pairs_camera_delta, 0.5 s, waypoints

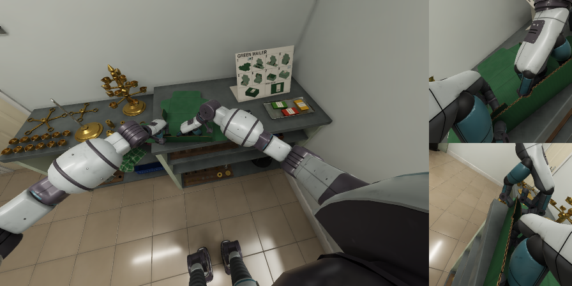R -139 -24 851, -2 53 85, -100 -2 -1, 28, tips 24 25 133, 25 92 135, 8 54 93. L -275 -32 801, 1 46 89, -11 88 -46, 9, tips 25 -37 133, 26 -78 135, 9 -54 88. Base. Camera 693, 0 -56 -83

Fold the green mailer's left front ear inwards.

R: position x=+1 y=+11 z=+16 rotation rx=-0.1 ry=+1.1 rz=-0.6 grip=+13 thumb thumb_x=+0 thumb_y=-5 thumb_z=+2 index index_x=-3 index_y=+15 index_z=+6 middle middle_x=+0 middle_y=+0 middle_z=+0 | L: position x=-6 y=-28 z=-41 rotation rx=+0.1 ry=+0.7 rz=+1.0 grip=-1 thumb thumb_x=-1 thumb_y=+0 thumb_z=+0 index index_x=+0 index_y=+0 index_z=+0 middle middle_x=+0 middle_y=+0 middle_z=+4 | base forward=+0 left=+0 turn_left=+0.0
